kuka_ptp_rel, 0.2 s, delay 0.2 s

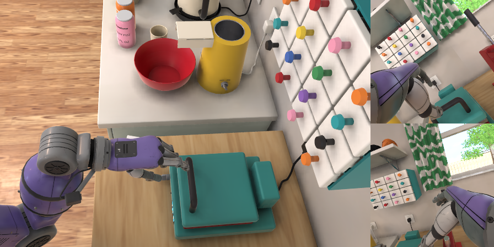R joints 110 36 -61 141 -144 87 -56, 436 34 377, 41 74 -53, 90 -27 33, 96, tips 15 -12 123, 21 106 124, 4 106 125, -13 107 122. L joints 37 10 27 142 -152 85 172, 478 300 209, 62 0 -79, -79 0 -62, 36, tips 15 -12 124, 15 -82 125, 6 -44 75, -10 -40 66. Torso joints 461. Camera 432 19 838, 12 53 -84, 99 -10 8

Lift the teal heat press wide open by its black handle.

L: PTP_REL {A1 -0.67, A2 0.59, A3 0.79, A4 -6.37, A5 5.96, A6 -3.67, A7 -4.59}
L: GRIP(16.1)
L: SET_thumb({thumb_x 0.0, thumb_y -5.1, thumb_z 0.1})
L: SET_index({index_x 0.0, index_y 5.4, index_z 0.1})
